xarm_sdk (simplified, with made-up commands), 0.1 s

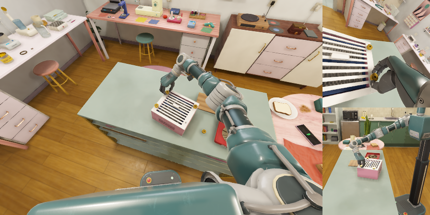R 619 -89 133, 1 1 -100, -32 95 0, 19, tips 15 28 124, 24 62 125, 6 61 125, -10 40 63, -21 39 57. Base. Head -5 58. Camera 124 -8 738, 52 -4 -85, -9 -100 0
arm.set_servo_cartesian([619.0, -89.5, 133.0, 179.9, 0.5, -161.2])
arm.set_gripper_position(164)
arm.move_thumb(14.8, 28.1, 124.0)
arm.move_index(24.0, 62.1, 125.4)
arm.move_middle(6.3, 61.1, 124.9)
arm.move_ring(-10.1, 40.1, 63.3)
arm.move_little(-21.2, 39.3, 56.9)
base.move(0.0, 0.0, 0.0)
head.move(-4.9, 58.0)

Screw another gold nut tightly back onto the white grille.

arm.set_servo_cartesian([619.1, -89.9, 133.3, 179.8, 0.4, -183.1])
arm.set_gripper_position(35)
arm.move_thumb(15.4, 38.7, 121.6)
arm.move_index(22.8, 55.6, 123.8)
arm.move_middle(6.1, 56.6, 123.0)
arm.move_ring(-10.1, 40.2, 60.3)
arm.move_little(-20.5, 40.4, 55.5)
base.move(0.0, -0.1, 0.0)
head.move(-4.8, 57.8)
